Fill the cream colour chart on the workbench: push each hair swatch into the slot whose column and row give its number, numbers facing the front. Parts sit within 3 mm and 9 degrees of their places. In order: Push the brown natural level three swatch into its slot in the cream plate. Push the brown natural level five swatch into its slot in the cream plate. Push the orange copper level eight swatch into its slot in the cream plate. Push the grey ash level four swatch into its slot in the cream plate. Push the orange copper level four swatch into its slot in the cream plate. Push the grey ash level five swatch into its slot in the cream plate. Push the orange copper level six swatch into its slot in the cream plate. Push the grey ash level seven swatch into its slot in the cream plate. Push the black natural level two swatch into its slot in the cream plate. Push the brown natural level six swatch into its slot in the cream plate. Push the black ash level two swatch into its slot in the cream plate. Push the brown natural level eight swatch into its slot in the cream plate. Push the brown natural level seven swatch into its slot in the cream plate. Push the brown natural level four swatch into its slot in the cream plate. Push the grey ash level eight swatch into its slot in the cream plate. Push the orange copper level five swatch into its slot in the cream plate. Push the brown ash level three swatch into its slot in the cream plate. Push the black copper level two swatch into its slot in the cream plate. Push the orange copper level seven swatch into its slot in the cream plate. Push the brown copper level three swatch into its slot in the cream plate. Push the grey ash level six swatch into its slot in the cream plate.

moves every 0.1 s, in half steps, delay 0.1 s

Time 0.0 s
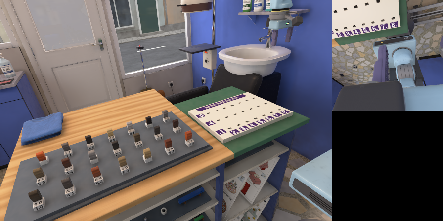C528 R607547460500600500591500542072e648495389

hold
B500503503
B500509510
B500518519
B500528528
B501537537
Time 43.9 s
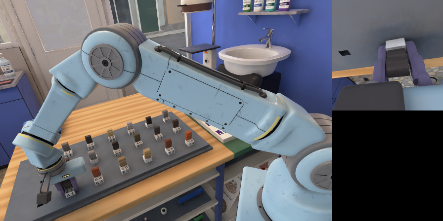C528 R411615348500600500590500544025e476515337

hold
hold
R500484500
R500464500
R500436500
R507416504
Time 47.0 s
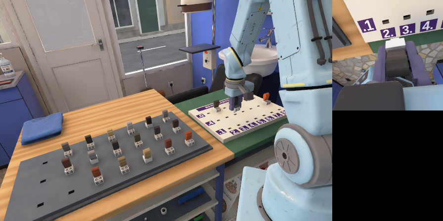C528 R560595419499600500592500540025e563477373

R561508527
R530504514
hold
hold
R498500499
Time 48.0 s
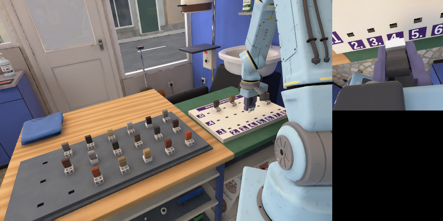C528 R572604424500600498591500540025e567484383

R498548499
R500534500
R500524500
R500522500
R500514500
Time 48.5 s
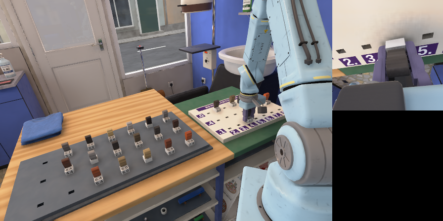C528 R571615424500600498592500540025e568490390

hold
hold
R498502499500500500510
R494498498500500500509
hold
hold
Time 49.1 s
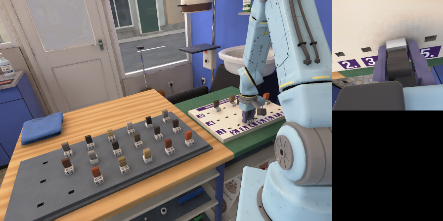C528 R571615423500600498592500540034e567490389

hold
hold
hold
R500478500
R500456500
R501442498
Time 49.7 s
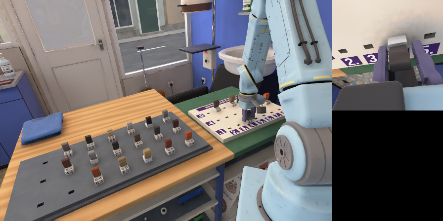C528 R571610423500600499592500540034e567487386

R494438498
R464444490
R427450478
R401466469500498500500
R388478466
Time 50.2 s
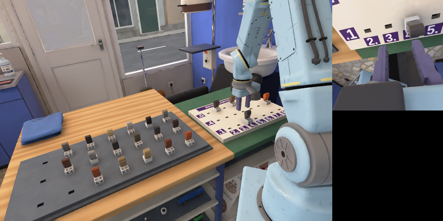C528 R557596419500600499591500541034e559478373

R382488464
R382492464
R380494462
R380496462
R382498464
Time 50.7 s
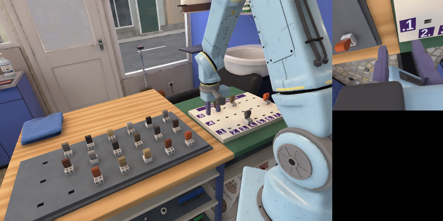C528 R524594409501600499591500541034e542476366

R380498465500498503500
R383500465
R382500464
R382500464
R382502464
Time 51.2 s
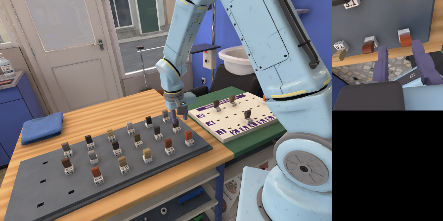C528 R492594399500600499591500542034e525479360

R380504462500498500500
R379504464
R383504465e441530490
R382504464
R382506464
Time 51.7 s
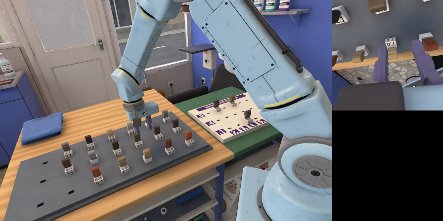C528 R459595389500600499591500542034e508487356

R380508462
R379508464
R382508464502498501500
R383508465
R383510465
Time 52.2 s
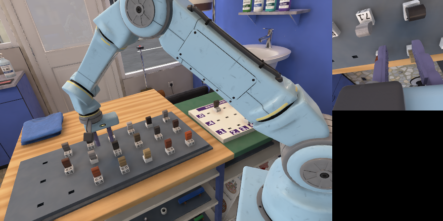C528 R426597379500600500590499543034e489502351

R388512466499500502500
R395512467
R417510475
R439508483
R467504493
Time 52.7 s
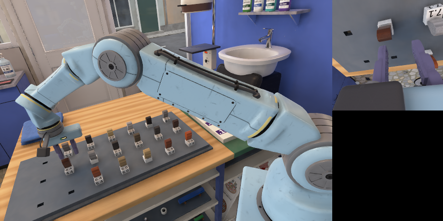C528 R401600371500600500590500543034e474522346

R490502499
hold
hold
R500526500
R500550500500498500500
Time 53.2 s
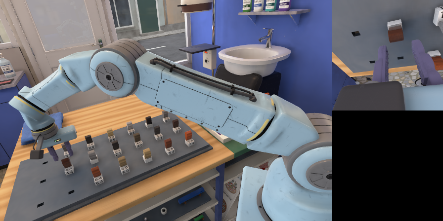C528 R400602370500600500590500543034e473524347

R498562499
R499556502
R502542501
R502524501500500500466
R502510501
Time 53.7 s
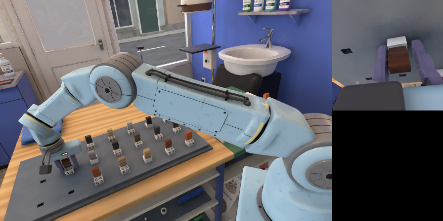C528 R400615370500600500590500544034e471530347

R503504503
hold
hold
hold
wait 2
R500484500
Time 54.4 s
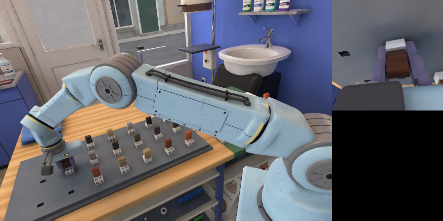C528 R400615371500600500590500544025e471530348

R500466500
R501440498
R506424502
R535422514
R569434529
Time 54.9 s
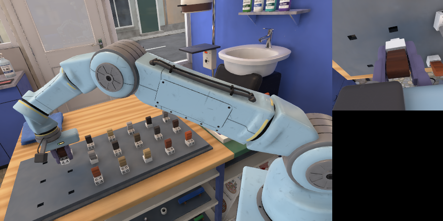C528 R403600372500600500590500544025e476519347

R596454541
R608472546
R612484547
R614488548
R615492549501502498500
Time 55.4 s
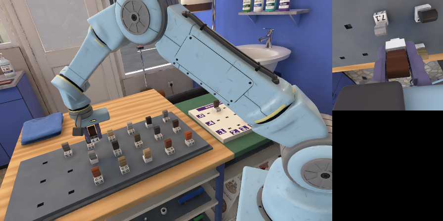C528 R432592384500600500590501544025e494497353

R612494550
R612496550
R614496548
R614498548500502500500
R615498549e565472528
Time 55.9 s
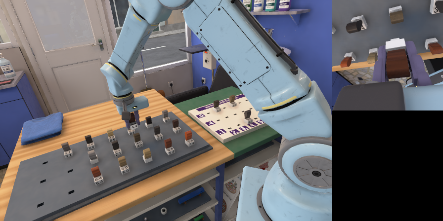C528 R463590398500600500590500543025e511486359

R612500550e565476528
R612502550
R614502548
R612502547
R614504548501502498500
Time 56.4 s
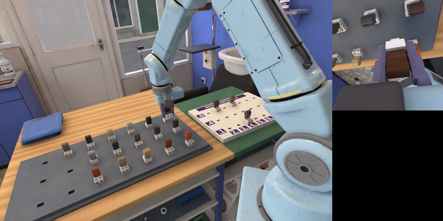C528 R494591411499600500591501542025e528480366

R617504551
R612506550
R612506550500502500500
R615508549
R614508548
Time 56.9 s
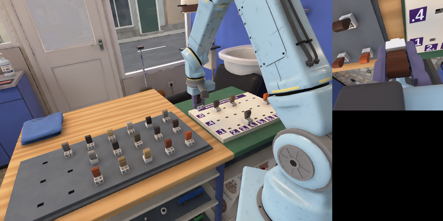C528 R526592425499600500591501541025e543480373

R614508548
R615510549
R611510548501502498500
R603512545
R581510534
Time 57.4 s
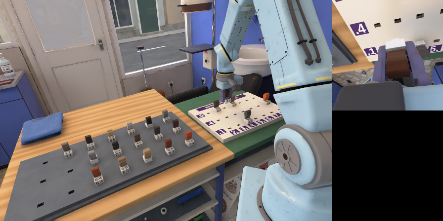C528 R556595438500600500591500540025e558484382

R555508522
R528504513
hold
R500500500
hold
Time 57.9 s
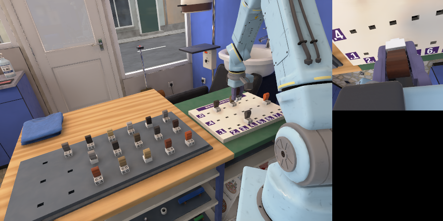C528 R564596441500600500592500540025e562486385

R500504500
R498528499497500500500
R498554499
R500566500
R500562500
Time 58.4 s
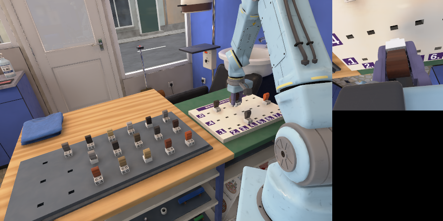C528 R564606441500600499592501540025e562491391

R500546500
R500532500
R500524500
R500524500
R500514500
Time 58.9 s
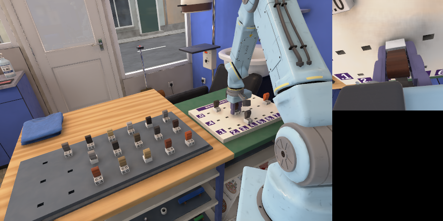C528 R564616441500600499592500540025e562496396

hold
hold
R497502497500500500510
R494500498500500500509
R496498499
hold
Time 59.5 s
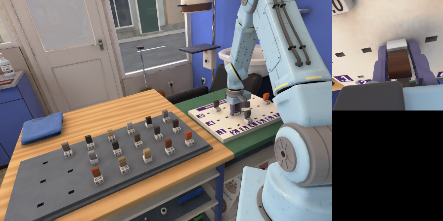C528 R563616441500600499592500540034e562496396

hold
hold
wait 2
R500478500
R500454500
R498436499
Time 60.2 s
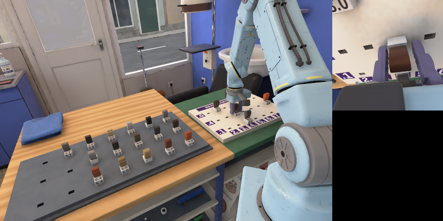C528 R563611441500600499592500540034e562493393

R491432498
R456440487
R420452475
R394468468500498500500
R385480466502498501500
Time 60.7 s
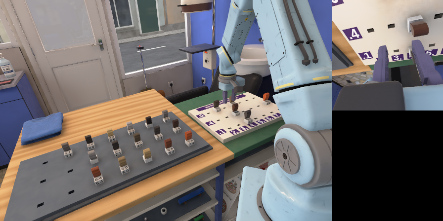C528 R548596436500600500591500541034e553484382

R383488465503500503500
R379492464506500502500
R378494465506500502500
R379496467506500502500
R382498467506498505500
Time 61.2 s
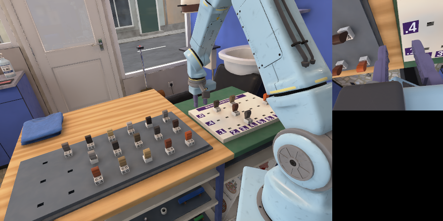C528 R515594427498600505591500541034e537482373

R380498465506498505500
R380500465506500502500
R380500465506500502500
R383500465506498502500
R380502465505498504500
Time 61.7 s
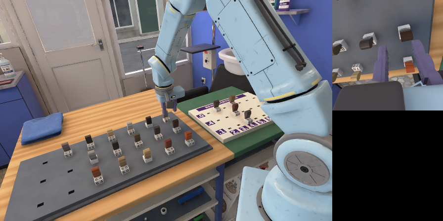C528 R482594417496599510591500542034e519485365

R380504465505500504500
R383504465507500504500
R383504465507498504500e441530474
R380504465506498502500
R381506468505500504500
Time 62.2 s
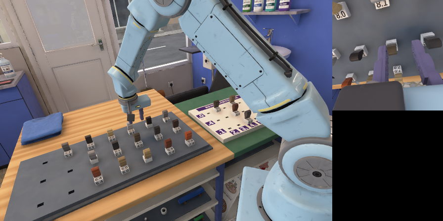C528 R450595407493598516590500543034e502493358

R379506464506500505500
R380508465507500504500
R382508467506498502500
R382508467506498502500
R383510465505500504500
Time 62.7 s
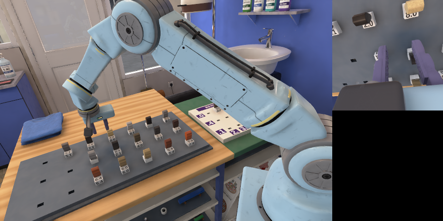C528 R417597398490597521590500543034e484508350

R390510466503500503500
R402510473
R419510479502500501500
R436510483
R461504488
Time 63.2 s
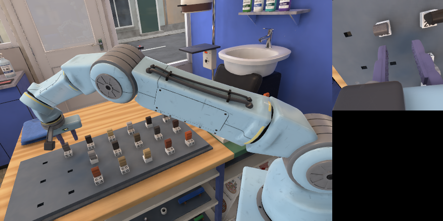C528 R392599390490597523590499543034e471531347

R484502494
hold
hold
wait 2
R500498503
hold
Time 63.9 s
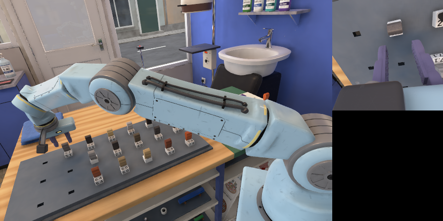C528 R390600389489597523590500543034e470533347

R502500501
hold
hold
R499504502
R495524506500498500500
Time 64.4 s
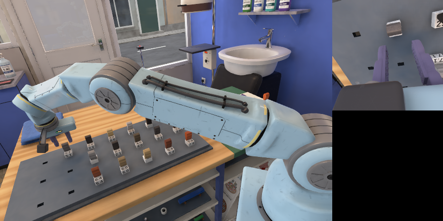C528 R390600390489597523590500543034e470533347

R493548512
R493560515
R493558515
R495542509
R499526507500500500466
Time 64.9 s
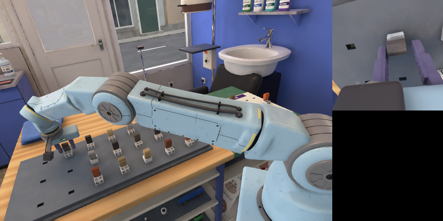C528 R389612393489597523590500544034e468545351

hold
R503502503
hold
hold
hold
